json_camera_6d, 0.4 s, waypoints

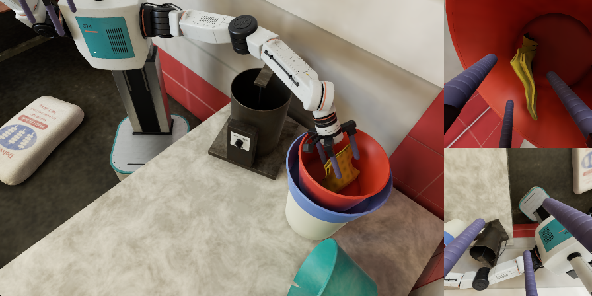R -471 -364 875, 0 58 81, -100 -1 1, 116. L 374 51 981, 41 82 41, -56 -13 82, 100. Camera 1221, 0 -58 -81
{"right": {"position": [-0.471, -0.364, 0.875], "rotation": [-0.008, 0.813, -0.583, -1.000, -0.006, 0.006], "gripper": 0.116}, "left": {"position": [0.374, 0.051, 0.981], "rotation": [-0.722, 0.562, -0.404, -0.559, -0.128, 0.819], "gripper": 0.100}}

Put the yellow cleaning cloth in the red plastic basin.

{"right": {"position": [-0.471, -0.364, 0.875], "rotation": [-0.009, 0.812, -0.584, -1.000, -0.006, 0.007], "gripper": 0.116}, "left": {"position": [0.373, 0.049, 0.981], "rotation": [-0.721, 0.562, -0.404, -0.558, -0.127, 0.820], "gripper": 0.100}}
